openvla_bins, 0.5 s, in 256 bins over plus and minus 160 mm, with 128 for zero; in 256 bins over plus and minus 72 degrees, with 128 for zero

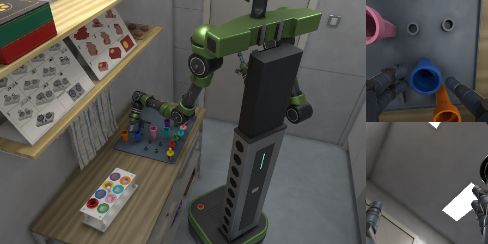R 369 -423 1748, -8 -87 -49, 49 39 -78, 126, tips 0 -75 146, 12 74 147, -12 74 147. L -295 63 1919, 0 78 63, -50 55 -67, 53, tips 0 36 145, 12 -34 147, -12 -34 147. Base. Camera 2122, 1 -78 -63

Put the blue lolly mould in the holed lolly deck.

128 128 128 128 128 128 255 128 128 128 128 128 128 128 128 128 128 128 128 128 128 128 71 128 120 128 128 136 128 128 135 128 128 128 128
